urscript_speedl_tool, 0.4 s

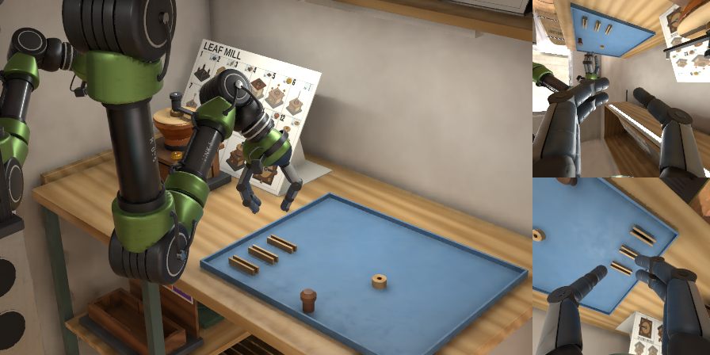R -12 732 1395, 3 100 3, -99 2 16, 39, tips 0 -29 145, 12 27 146, -12 27 147. L -295 588 1654, 85 41 -32, 37 -6 93, 33, tips 0 26 146, 12 -25 146, -12 -25 146. Base. Camera 880, -1 44 90, 100 3 0

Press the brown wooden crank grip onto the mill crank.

speedl(in_tool([0.194, -0.165, 0.079, -0.09, 0.03, 1.03]), a=5) # right
rq_move(177) # right
set_thumb([0.000, 0.000, 0.000]) # right
set_index([0.000, 0.000, 0.000]) # right
set_middle([0.000, 0.000, 0.000]) # right
speedl(in_tool([0.000, 0.000, 0.000, 0.00, 0.00, 0.00]), a=5) # left
rq_move(187) # left
set_thumb([0.000, 0.000, 0.000]) # left
set_index([0.000, 0.000, 0.000]) # left
set_middle([0.000, 0.000, 0.000]) # left
set_base([0.000, 0.000, 0.000])
